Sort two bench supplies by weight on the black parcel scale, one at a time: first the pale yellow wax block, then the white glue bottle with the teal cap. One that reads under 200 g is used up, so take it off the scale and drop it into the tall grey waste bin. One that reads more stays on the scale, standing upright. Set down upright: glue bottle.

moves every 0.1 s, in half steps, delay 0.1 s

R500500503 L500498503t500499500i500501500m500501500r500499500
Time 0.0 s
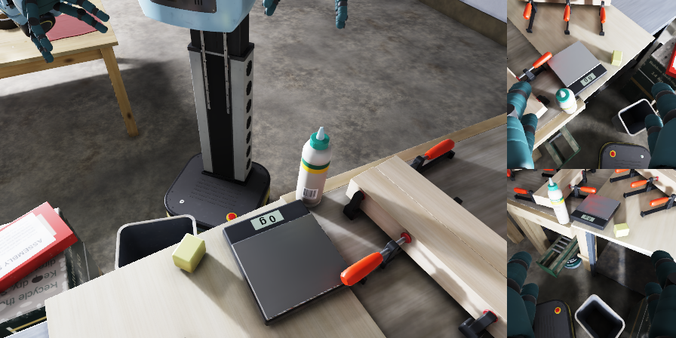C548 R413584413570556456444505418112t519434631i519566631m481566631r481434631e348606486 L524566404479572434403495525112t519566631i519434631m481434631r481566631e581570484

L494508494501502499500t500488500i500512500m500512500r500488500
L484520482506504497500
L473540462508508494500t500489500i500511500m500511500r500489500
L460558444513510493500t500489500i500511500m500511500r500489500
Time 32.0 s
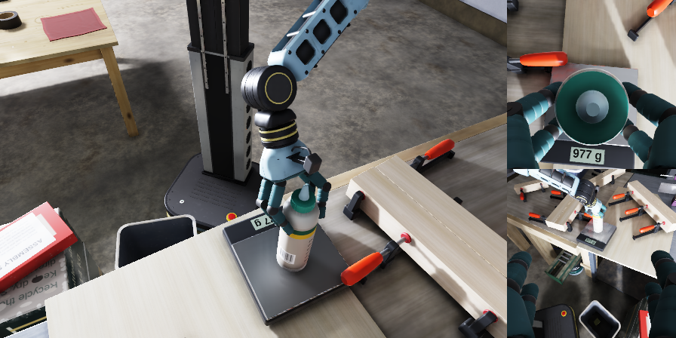C548 R413536413570556456444505418112t519434631i519566631m481566631r481434631e348559486 L521623334527585455414500450049t519533631i519468631m481468631r481531631e548541414

Lt500517500i500483500m500482500r500518500
Lt500521499i500480499m500482499r500520499
Lt500512500i500486500m500486500r500515500
Lt500503500i500494500r500506500
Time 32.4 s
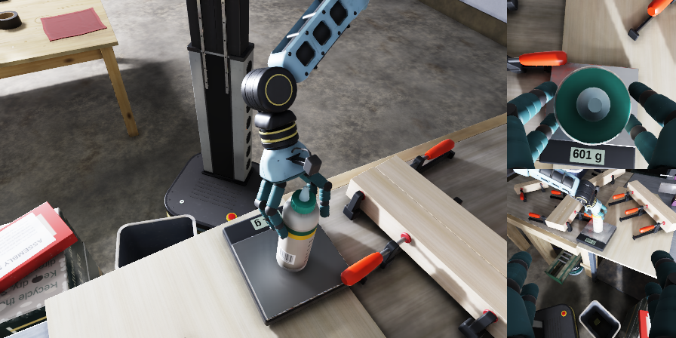C548 R413536413570556456444505418112t519434631i519566631m481566631r481434631e348559486 L521624334526585455414500450082t519551631i519452631m481453631r481547631e547541414

Lm500498500r500501500
hold
hold
L496482510t500512500i500488500m500487500r500513500
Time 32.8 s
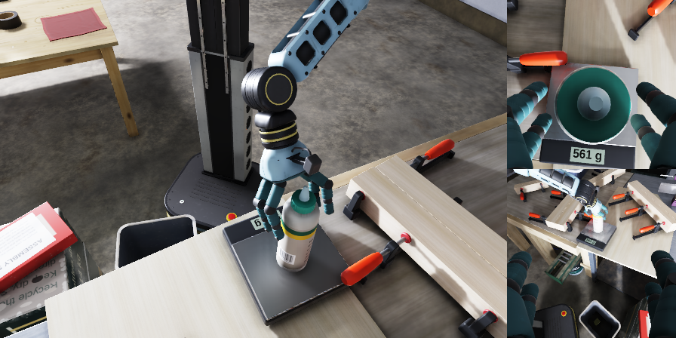C548 R413536413570556456444505418112t519434631i519566631m481566631r481434631e348559486 L521624334526585455414500450085t519551631i519449631m481450631r481550631e547541414

L490464519t500513501i500484500m500484500r500516500
L483440529t500512500
L481422537t500506499
L478406543
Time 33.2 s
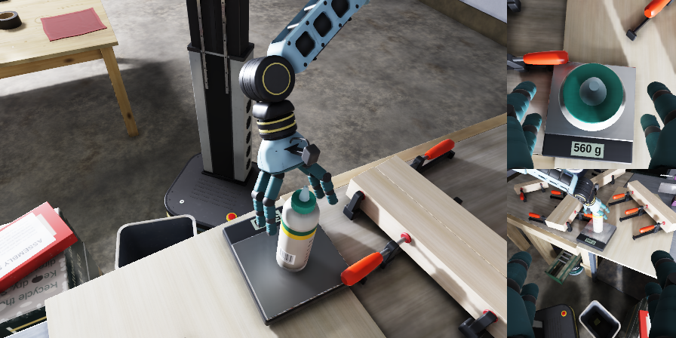C548 R413536413570556456444505418112t519434631i519566631m481566631r481434631e348559486 L520619337526585455414500450111t519563632i519436632m481436631r481563631e550539415

L475400546
L475400546
L475404543
L479418538
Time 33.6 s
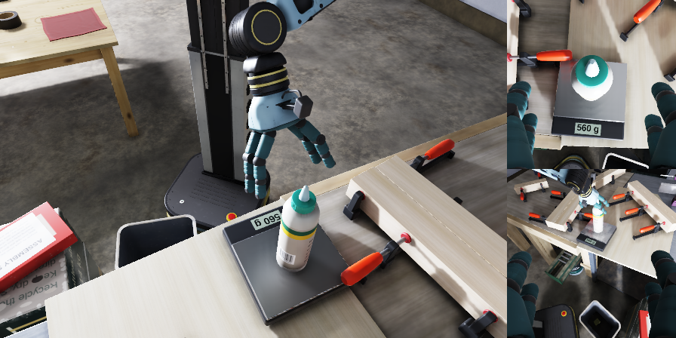C548 R413536413570556456444505418112t519434631i519566631m481566631r481434631e348559486 L516603344526585454414500450112t519566631i519433631m481434631r481566631e556533418

L483434531e506478503
L489458520e503482500
L494478511
hold
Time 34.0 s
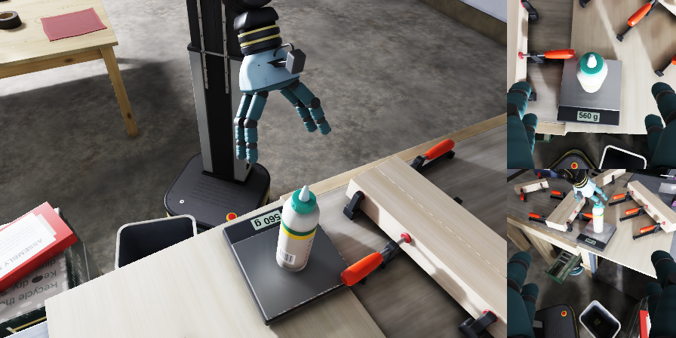C548 R413536413570556456444505418112t519434631i519566631m481566631r481434631e348559486 L513591349526585455414500450112t519566631i519433631m481434631r481566631e558529419

hold
hold
hold
hold
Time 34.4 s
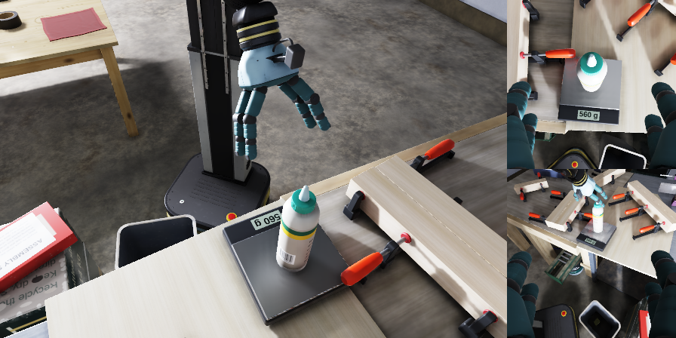C548 R413536413570556456444505418112t519434631i519566631m481566631r481434631e348559486 L513590349526585455414500450112t519566631i519433631m481434631r481566631e558529419

hold
hold
hold
hold
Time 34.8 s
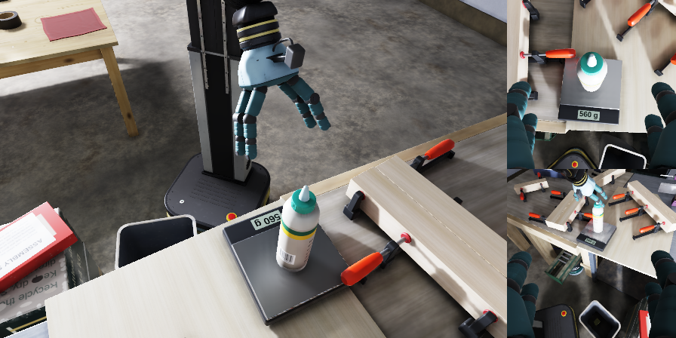C548 R413536413570556456444505418112t519434631i519566631m481566631r481434631e348559486 L512590349526585455414500450112t519566631i519433631m481434631r481566631e558529419

hold
hold
hold
hold
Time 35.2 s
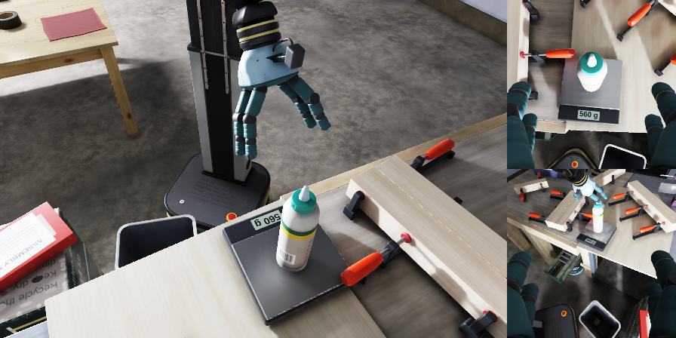C548 R413536413570556456444505418112t519434631i519566631m481566631r481434631e348559486 L512590349526585455414500450112t519566631i519433631m481434631r481566631e558529419

done
